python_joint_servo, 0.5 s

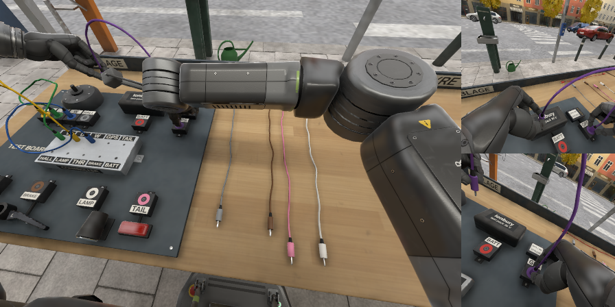R joints 106 -9 -93 83 58 -78 101, 496 213 59, 2 23 -97, 100 0 2, 1, tips 15 36 123, 18 60 126, 7 45 62, -10 43 56, -22 41 51. L joints 89 73 -61 74 121 -70 7, 548 413 160, -6 -67 -74, -100 8 0, 1, tips 14 -35 124, 16 -58 126, 7 -45 65, -10 -42 58, -21 -40 53. Torso joints 187. Base. Camera 149 14 419, 57 9 -82, 12 -99 -2
right.servo_j([1.850, -0.157, -1.615, 1.441, 1.013, -1.363, 1.758])
right.gripper.move(0.001)
right.move_thumb(0.015, 0.036, 0.123)
right.move_index(0.018, 0.060, 0.126)
right.move_middle(0.007, 0.045, 0.062)
right.move_ring(-0.010, 0.043, 0.056)
right.move_little(-0.022, 0.041, 0.051)
left.servo_j([1.554, 1.281, -1.070, 1.290, 2.110, -1.227, 0.129])
left.gripper.move(0.001)
left.move_thumb(0.014, -0.035, 0.124)
left.move_index(0.016, -0.058, 0.126)
left.move_middle(0.007, -0.045, 0.065)
left.move_ring(-0.010, -0.042, 0.058)
left.move_little(-0.021, -0.040, 0.053)
torso.move(0.187)
base.move(0.000, 0.000, 0.000)

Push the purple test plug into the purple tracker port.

right.servo_j([1.849, -0.158, -1.615, 1.440, 1.014, -1.362, 1.758])
right.gripper.move(0.005)
right.move_thumb(0.015, 0.033, 0.123)
right.move_index(0.016, 0.061, 0.125)
right.move_ring(-0.010, 0.043, 0.055)
right.move_little(-0.021, 0.041, 0.051)
left.servo_j([1.553, 1.281, -1.071, 1.289, 2.111, -1.227, 0.128])
left.gripper.move(0.000)
left.move_thumb(0.015, -0.043, 0.122)
left.move_index(0.017, -0.051, 0.124)
left.move_little(-0.021, -0.041, 0.052)
